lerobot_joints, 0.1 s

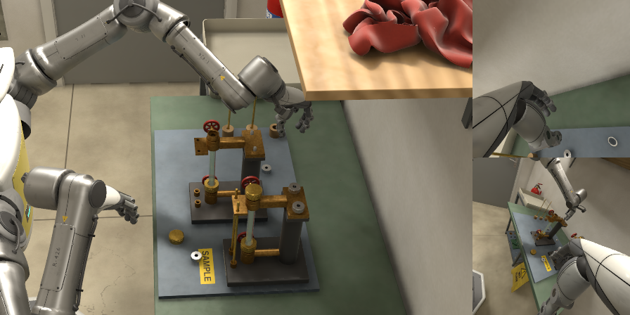R joints 44 89 15 132 -63 93 -153, 313 -260 297, 0 0 -100, 79 61 0, 104, tips 9 -10 133, 25 112 135, 7 113 135, -11 113 131. L joints 120 37 -115 81 91 -64 90, 795 102 217, 0 2 -100, -91 -41 -1, 39, tips 14 -23 134, 26 -78 135, 7 -78 135, -11 -44 72. Torso joints 627. Base. Camera 385 -1308 1472, 14 72 -68, 99 -14 5
{"right_j1.pos": 43.7, "right_j2.pos": 89.1, "right_j3.pos": 14.6, "right_j4.pos": 131.6, "right_j5.pos": -63.0, "right_j6.pos": 92.9, "right_j7.pos": -152.6, "right_grip.pos": 100, "right_thumb_x.pos": 8.8, "right_thumb_y.pos": -10.0, "right_thumb_z.pos": 133.1, "right_index_x.pos": 24.9, "right_index_y.pos": 112.3, "right_index_z.pos": 134.9, "right_middle_x.pos": 6.5, "right_middle_y.pos": 112.7, "right_middle_z.pos": 135.3, "right_ring_x.pos": -11.4, "right_ring_y.pos": 113.1, "right_ring_z.pos": 131.3, "left_j1.pos": 120.1, "left_j2.pos": 37.1, "left_j3.pos": -114.9, "left_j4.pos": 80.9, "left_j5.pos": 90.5, "left_j6.pos": -64.5, "left_j7.pos": 90.4, "left_grip.pos": 37, "left_thumb_x.pos": 14.1, "left_thumb_y.pos": -23.3, "left_thumb_z.pos": 133.7, "left_index_x.pos": 26.0, "left_index_y.pos": -78.3, "left_index_z.pos": 135.2, "left_middle_x.pos": 6.7, "left_middle_y.pos": -78.4, "left_middle_z.pos": 135.4, "left_ring_x.pos": -10.7, "left_ring_y.pos": -43.5, "left_ring_z.pos": 71.6, "t1.pos": 627.4, "forward.pos": 0.0, "left.pos": 0.0, "turn_left.pos": 0.0}

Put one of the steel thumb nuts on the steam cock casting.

{"right_j1.pos": 43.7, "right_j2.pos": 89.2, "right_j3.pos": 14.6, "right_j4.pos": 131.5, "right_j5.pos": -63.0, "right_j6.pos": 93.0, "right_j7.pos": -152.7, "right_grip.pos": 100, "right_thumb_x.pos": 8.8, "right_thumb_y.pos": -9.9, "right_thumb_z.pos": 133.1, "right_index_x.pos": 24.9, "right_index_y.pos": 112.2, "right_index_z.pos": 134.9, "right_middle_x.pos": 6.5, "right_middle_y.pos": 112.7, "right_middle_z.pos": 135.4, "right_ring_x.pos": -11.4, "right_ring_y.pos": 113.1, "right_ring_z.pos": 131.4, "left_j1.pos": 117.5, "left_j2.pos": 47.1, "left_j3.pos": -115.8, "left_j4.pos": 92.6, "left_j5.pos": 82.7, "left_j6.pos": -50.8, "left_j7.pos": 80.5, "left_grip.pos": 37, "left_thumb_x.pos": 14.4, "left_thumb_y.pos": -23.1, "left_thumb_z.pos": 133.7, "left_index_x.pos": 25.9, "left_index_y.pos": -78.4, "left_index_z.pos": 135.2, "left_middle_x.pos": 6.7, "left_middle_y.pos": -78.4, "left_middle_z.pos": 135.4, "left_ring_x.pos": -10.6, "left_ring_y.pos": -42.9, "left_ring_z.pos": 71.7, "t1.pos": 627.0, "forward.pos": 0.0, "left.pos": 0.0, "turn_left.pos": 0.0}
